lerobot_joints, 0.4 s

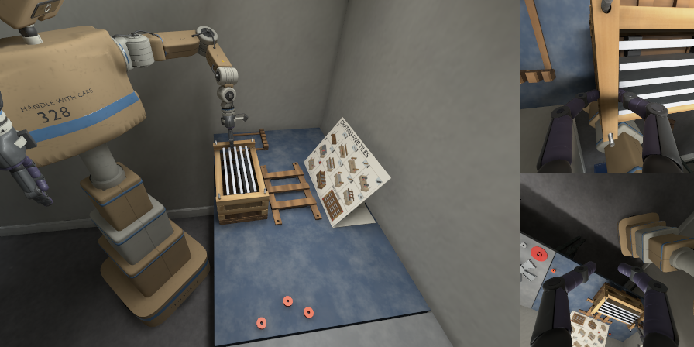R joints 133 20 -112 93 -83 40 -9, 389 -202 450, 0 0 -100, -97 23 0, 33, tips 0 -25 146, 0 24 146. L joints 88 86 -116 111 -54 -8 -111, 276 472 146, 14 -11 -99, 72 -67 17, 22, tips 0 20 145, 0 -18 145. Torso joints 641. Base. Camera 945 -206 821, -43 60 -68, 80 60 2
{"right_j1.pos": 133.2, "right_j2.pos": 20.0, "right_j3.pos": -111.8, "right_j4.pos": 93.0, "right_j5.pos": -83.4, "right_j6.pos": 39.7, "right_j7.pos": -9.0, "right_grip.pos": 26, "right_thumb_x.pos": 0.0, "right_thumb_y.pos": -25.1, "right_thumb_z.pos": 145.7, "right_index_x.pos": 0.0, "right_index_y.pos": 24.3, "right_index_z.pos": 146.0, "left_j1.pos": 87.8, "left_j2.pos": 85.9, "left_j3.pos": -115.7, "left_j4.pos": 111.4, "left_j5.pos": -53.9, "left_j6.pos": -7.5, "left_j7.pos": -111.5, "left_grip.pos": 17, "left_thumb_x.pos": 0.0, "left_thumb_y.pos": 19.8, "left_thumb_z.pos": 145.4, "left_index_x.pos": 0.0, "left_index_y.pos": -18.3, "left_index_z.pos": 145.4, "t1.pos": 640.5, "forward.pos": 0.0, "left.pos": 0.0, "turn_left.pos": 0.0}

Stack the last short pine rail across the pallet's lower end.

{"right_j1.pos": 133.2, "right_j2.pos": 20.0, "right_j3.pos": -111.7, "right_j4.pos": 93.0, "right_j5.pos": -83.4, "right_j6.pos": 39.7, "right_j7.pos": -9.0, "right_grip.pos": 26, "right_thumb_x.pos": 0.0, "right_thumb_y.pos": -25.6, "right_thumb_z.pos": 146.1, "right_index_x.pos": 0.0, "right_index_y.pos": 24.4, "right_index_z.pos": 145.9, "left_j1.pos": 87.8, "left_j2.pos": 86.0, "left_j3.pos": -115.6, "left_j4.pos": 111.5, "left_j5.pos": -53.9, "left_j6.pos": -7.6, "left_j7.pos": -111.4, "left_grip.pos": 21, "left_thumb_x.pos": 0.0, "left_thumb_y.pos": 21.6, "left_thumb_z.pos": 145.4, "left_index_x.pos": 0.0, "left_index_y.pos": -21.6, "left_index_z.pos": 145.7, "t1.pos": 640.5, "forward.pos": -0.1, "left.pos": -0.2, "turn_left.pos": 0.0}
